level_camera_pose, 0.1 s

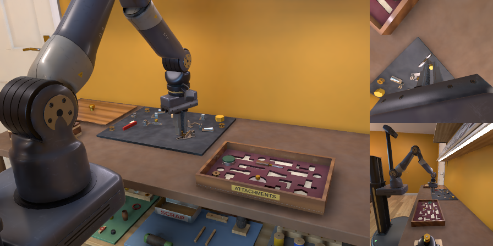R -37 442 1021, -1 100 0, -77 0 -63, 11. Base. Camera 515, -2 38 92, 100 6 0
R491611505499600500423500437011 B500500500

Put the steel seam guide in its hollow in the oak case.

R503611496500600500409500459007
